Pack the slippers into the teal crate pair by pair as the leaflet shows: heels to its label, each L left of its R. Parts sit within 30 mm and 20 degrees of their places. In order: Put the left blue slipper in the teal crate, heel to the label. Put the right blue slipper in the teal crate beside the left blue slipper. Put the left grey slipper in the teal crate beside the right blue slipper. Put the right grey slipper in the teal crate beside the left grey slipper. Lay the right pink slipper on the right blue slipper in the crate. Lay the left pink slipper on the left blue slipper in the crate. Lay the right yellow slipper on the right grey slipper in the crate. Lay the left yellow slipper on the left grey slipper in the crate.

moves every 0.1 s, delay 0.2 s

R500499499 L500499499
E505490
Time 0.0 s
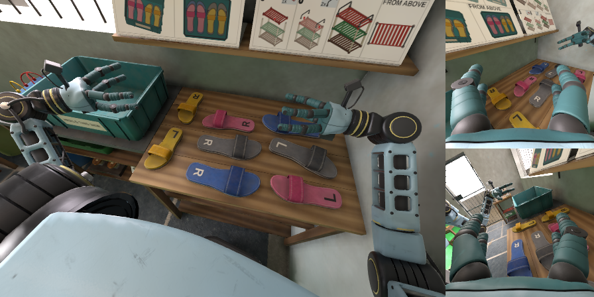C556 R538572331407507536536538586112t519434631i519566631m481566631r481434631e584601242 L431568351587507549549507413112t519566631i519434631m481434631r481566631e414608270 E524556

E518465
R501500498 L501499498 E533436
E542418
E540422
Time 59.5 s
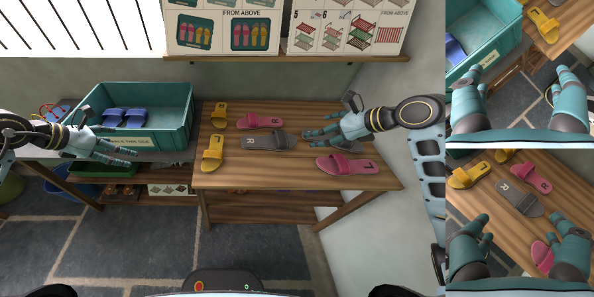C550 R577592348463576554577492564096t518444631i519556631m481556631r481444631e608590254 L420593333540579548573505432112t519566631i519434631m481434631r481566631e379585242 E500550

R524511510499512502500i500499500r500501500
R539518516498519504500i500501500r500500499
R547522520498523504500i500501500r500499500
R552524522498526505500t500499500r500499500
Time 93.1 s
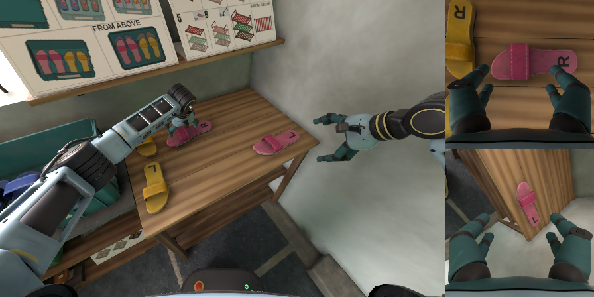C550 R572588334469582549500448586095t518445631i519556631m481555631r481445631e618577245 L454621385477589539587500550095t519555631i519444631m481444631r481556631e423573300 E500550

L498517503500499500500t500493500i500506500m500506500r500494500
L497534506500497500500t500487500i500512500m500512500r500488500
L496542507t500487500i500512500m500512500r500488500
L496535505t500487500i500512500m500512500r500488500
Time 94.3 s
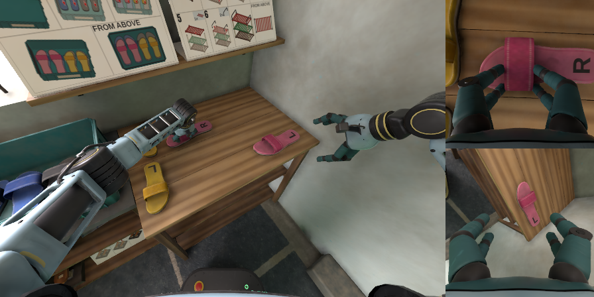C550 R572588334469582549500448586095t518445631i519556631m481555631r481445631e618577245 L452636388476589539585500552042t519528631i519469631m481469632r481529631e429576299 E500550

Li500514496
hold
Li500513497
L500498499
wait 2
L499498499
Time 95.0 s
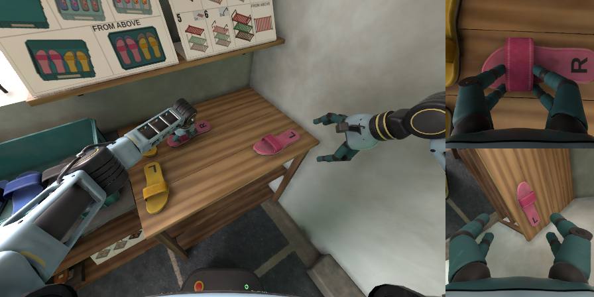C550 R572588334469582549500448586095t518445631i519556631m481555631r481445631e618577245 L452636388476589539585500552038t519526630i519472631m481472631r481527630e429576299 E500550

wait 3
L498491496500501500500
L496482494501504500500
L492472488501509499500
L488466483502515499500
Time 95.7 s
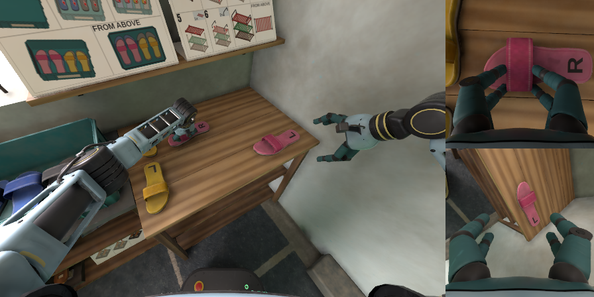C550 R572588334469582549500448586095t518445631i519556631m481555631r481445631e618577245 L452635388476589539585500552036t519526630i519473630m481473630r481526630e429576299 E500550

L484460476502521499500
L481456471503526500500
L479453467504529500500e441492471
L479451465505531501500
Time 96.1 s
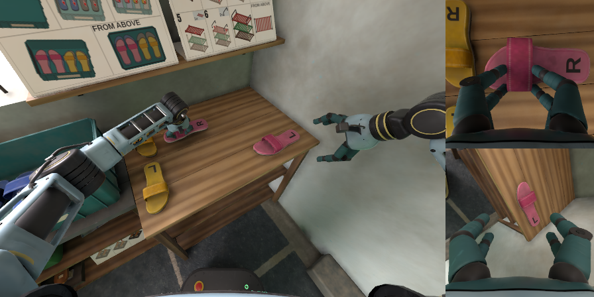C550 R572588334469582549500448586095t518445631i519556631m481555631r481445631e618577245 L450626384481588543591499542035t519525630i519474630m481474630r481525630e414575296 E500550

L479451463506532501500
L479451461506532502500
L478452459507532502500
L479454458507530502500
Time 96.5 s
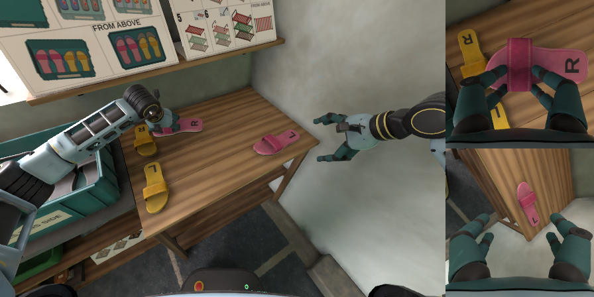C550 R572588334469581549500448586095t518445631i519556631m481555631r481445631e618577245 L443607372500585553600498503034t519525630i519474630m481474630r481525630e394571285 E500550

L482460462507525501500
L486469469505520500500
L492481481503512500500
L496491491
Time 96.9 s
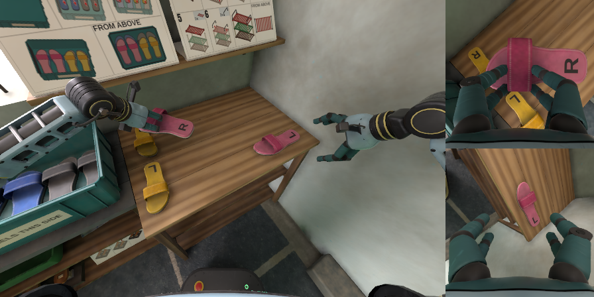C550 R572588335469581549500448586095t518445631i519556631m481555631r481445631e618577245 L436591359517580557595503469034t519525630i519475630m481474630r481524630e379563269 E500550

hold
hold
hold
hold
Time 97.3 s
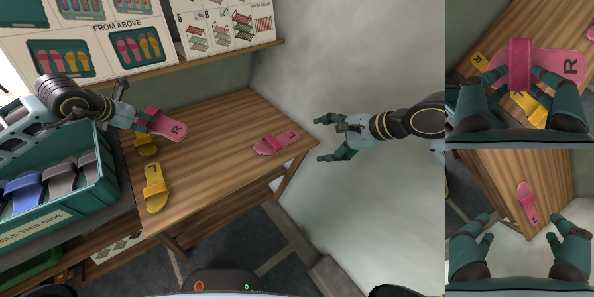C550 R572588335469582549500448586095t518445631i519556631m481555631r481445631e618576246 L434587354522579557591504459033t519524630i519475630m481475630r481524630e375559264 E500550

B498505500
B495514500
B492524500
B488533501
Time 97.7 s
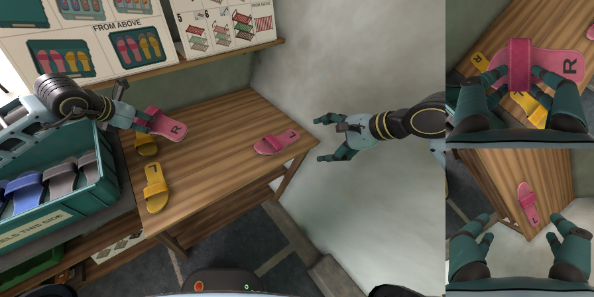C550 R571588334469582549500448586095t518445631i519556631m481555631r481445631e618576245 L434587354522579557591504459033t519524630i519475630m481475630r481524630e375559263 E500550

B485542501
B482550501
B480555501
B479559501
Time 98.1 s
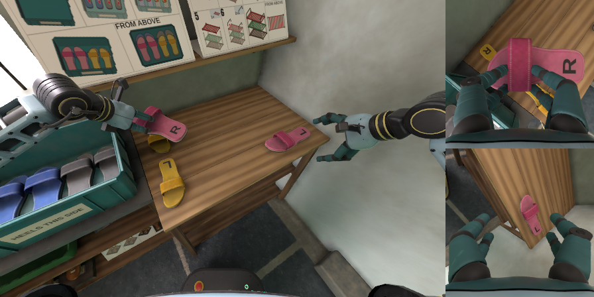C550 R571588334469582549500448586095t518445631i519556631m481555631r481445631e620576246 L434587354522579557591504459033t519524630i519475630m481475630r481524630e377559264 E500550

B478563501
B477565501
B477564501
B478562501
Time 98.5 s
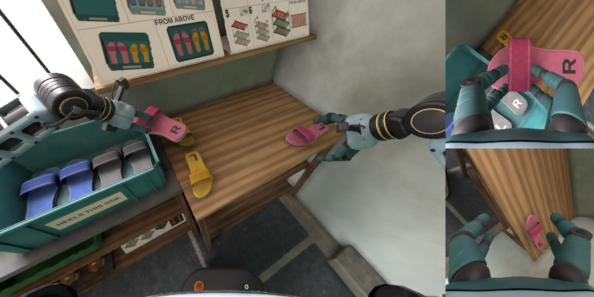C550 R572588335469582549500448586095t518445631i519556631m481555631r481445631e621576246 L434587354522579557591504459032t519524630i519476630m481475630r481524630e379559265 E500550

B479558501
B480553501
B483547501
B486540501
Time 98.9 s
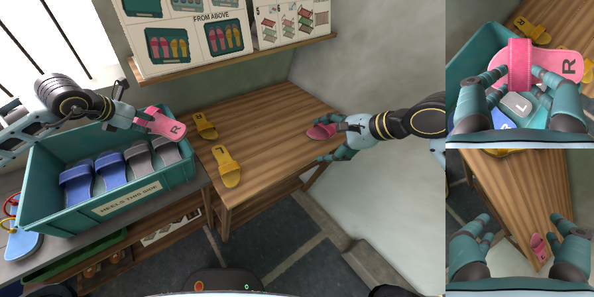C550 R572588335469582549500448586095t518445631i519556631m481555631r481445631e619576246 L434587354523579557591504459032t519524630i519476630m481475630r481524630e376559264 E500550

B489531501
B492522501
B496512500
hold
